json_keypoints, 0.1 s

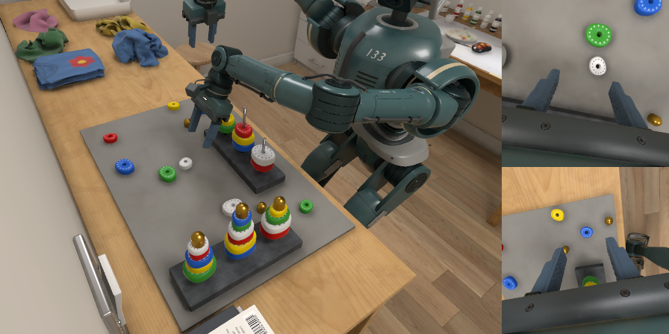R 452 -302 256, 5 -21 -98, -97 -25 0, 54. L 541 -27 126, 38 9 -92, 24 -97 1, 67. Base. Camera 716 672 700, -31 -65 -69, -93 37 6
{"right": {"points": [446.0, -277.4, 372.8, 488.0, -292.9, 255.5, 416.2, -311.7, 255.7]}, "left": {"points": [495.7, -37.3, 236.8, 551.7, -69.5, 126.7, 531.1, 15.3, 126.0]}, "base": [0.0, 0.0, 0.000]}

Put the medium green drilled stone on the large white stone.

{"right": {"points": [446.1, -277.6, 372.7, 488.1, -292.9, 255.3, 416.2, -311.7, 255.6]}, "left": {"points": [546.5, -34.6, 203.0, 602.3, -67.5, 93.0, 583.2, 17.6, 92.4]}, "base": [-0.1, -0.2, 0.000]}
